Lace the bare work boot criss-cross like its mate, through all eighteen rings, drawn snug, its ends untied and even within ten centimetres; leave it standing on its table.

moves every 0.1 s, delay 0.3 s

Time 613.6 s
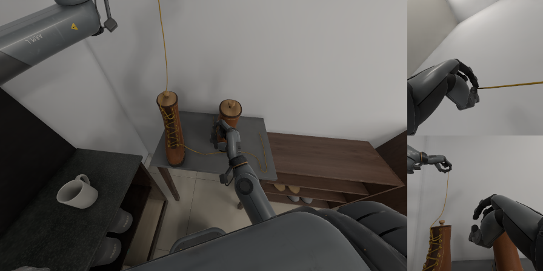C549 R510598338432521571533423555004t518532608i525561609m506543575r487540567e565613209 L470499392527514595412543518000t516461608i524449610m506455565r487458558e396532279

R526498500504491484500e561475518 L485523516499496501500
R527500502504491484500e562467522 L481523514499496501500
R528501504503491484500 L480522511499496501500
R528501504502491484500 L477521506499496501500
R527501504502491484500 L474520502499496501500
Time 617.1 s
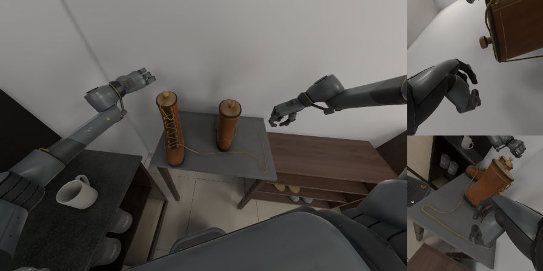C549 R588617362500600498401500511004t518532608i525561609m506543575r487540567e602524290 L435577404511519598408539503004t517468608i525439609m506456574r487460566e394577272

hold
L500498499
L500494497
L499487494
L499480491
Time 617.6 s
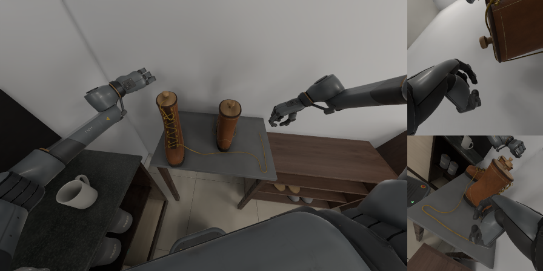C549 R588616363500600499401500511004t518532608i525561609m506543575r487540567e602524290 L435577404511519598408539503004t517469608i525439609m506457575r487460566e394577272

L499473488
L499472487
L499476488
L499482492
L500490496500500500500
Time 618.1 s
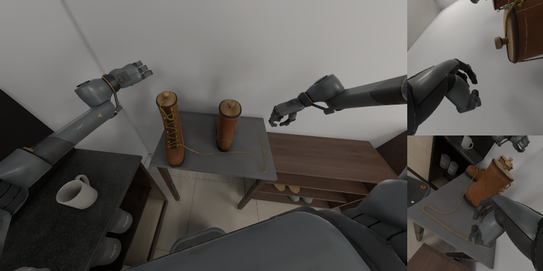C549 R588616363500600498401500511004t518532608i525561609m506543575r487540567e602524290 L435567400511519598408539502004t517469608i525439609m506457575r487460566e389574269

L500496499
hold
hold
hold
L501501500498501499500t501498499
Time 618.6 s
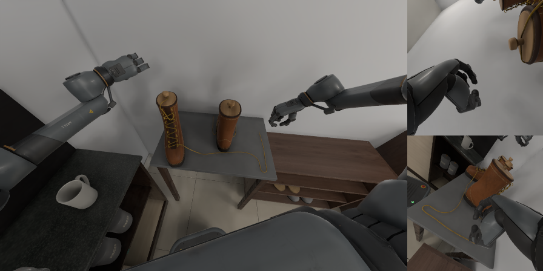C549 R588616363500600498401500511004t518532608i525561609m506543575r487540567e602524290 L434561397511519598408539502004t517469608i525439609m506457575r487460566e386569267

L503502500495503498500t501496499i500503499m500500498r500500499
L505503500491505496500t500498500i500501500m500499500r500500501
L506504501487506494500t500497499i500502499m500500498r500500499
L507505501485506494500t500501501i500500501m500500501r500500501
L507505501484507495500
L507505502483506495500
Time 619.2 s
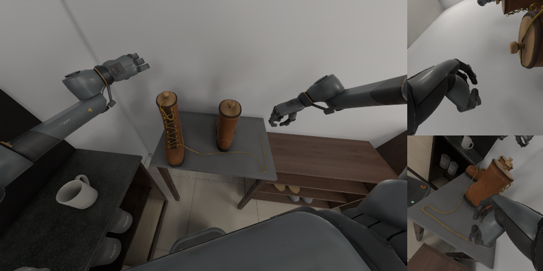C549 R588616363500600499401500511004t518532608i525561609m506543575r487540567e602524290 L436562397515526595410542503001t518466607i525441608m506456574r487460566e386566268

L507505502482505496500t500501500
L508506502481504498500
L508505502481504499500
L508505502481503500500
L508506502482501501500
